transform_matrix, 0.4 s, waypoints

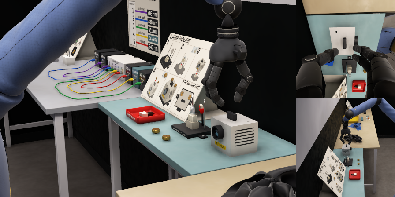R 812 -134 158, 2 2 -100, -100 -1 -2, 40, tips 0 -32 176, 15 30 178, -15 31 178. Base. Camera 170 -1402 525, 29 92 -25, 95 -31 -3
matrix: 0.005 -1.000 0.019 0.812 -1.000 -0.005 0.017 -0.134 -0.016 -0.019 -1.000 0.158; gripper: 0.040; thumb: 0.000 -0.032 0.176; index: 0.015 0.030 0.178; middle: -0.015 0.031 0.178
base: 0.000 0.000 0.000

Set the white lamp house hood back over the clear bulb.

matrix: 0.090 -0.996 0.005 0.815 -0.996 -0.090 0.002 -0.146 -0.001 -0.005 -1.000 0.158; index: 0.015 0.031 0.178
base: 0.001 0.000 0.000
